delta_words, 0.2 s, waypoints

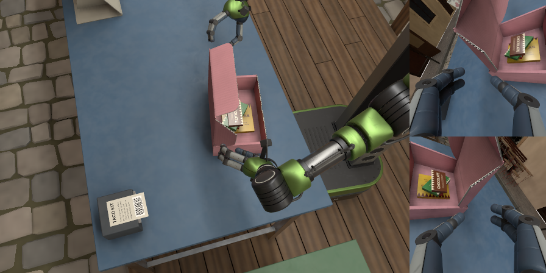R 52 916 782, -48 52 -71, -81 -57 13, 46, tips 0 -32 145, 12 31 147, -12 30 146. L 78 911 382, -58 50 64, 77 59 23, 46, tips 0 32 146, 12 -31 147, -12 -31 146. Base. Camera 1105, 0 90 43, 100 0 0

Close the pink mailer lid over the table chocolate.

R left 24 up 5 near 8 tipaway 4 ccw 9 tipleft 2 open 1t500500500i500499500m500500500 L left 26 away 6 tipnear 4 cw 10 tipright 1 open 1t500500500i500500500m500500500 B500500500
